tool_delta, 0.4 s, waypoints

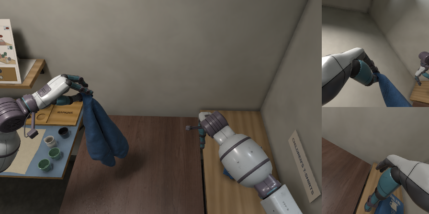R 181 981 688, 0 100 0, 11 0 99, 119, tips 21 -14 152, 30 130 154, 6 130 155. L -281 623 619, 58 64 51, -48 77 -41, 0, tips 21 -46 154, 31 -65 156, 4 -58 153. Base. Camera 1218, -2 75 66, 100 2 0

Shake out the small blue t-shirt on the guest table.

R500500499 L543545482495493495500t504464485i497526488m503508495
